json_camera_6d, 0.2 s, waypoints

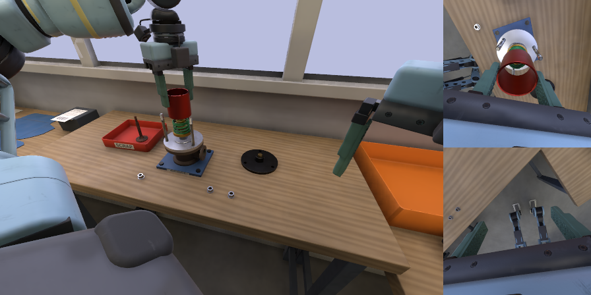R 196 48 191, 0 81 58, 70 42 -58, 110. L -109 -123 441, 0 81 58, 71 -41 57, 59. Camera 357, 0 -81 -58
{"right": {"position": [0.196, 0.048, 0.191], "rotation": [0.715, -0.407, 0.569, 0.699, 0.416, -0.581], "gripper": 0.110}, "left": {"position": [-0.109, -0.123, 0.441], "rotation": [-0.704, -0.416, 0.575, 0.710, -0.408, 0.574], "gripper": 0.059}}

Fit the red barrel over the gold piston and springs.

{"right": {"position": [0.196, 0.047, 0.191], "rotation": [0.715, -0.407, 0.568, 0.699, 0.416, -0.582], "gripper": 0.110}, "left": {"position": [-0.110, -0.103, 0.456], "rotation": [-0.704, -0.416, 0.575, 0.710, -0.409, 0.573], "gripper": 0.049}}
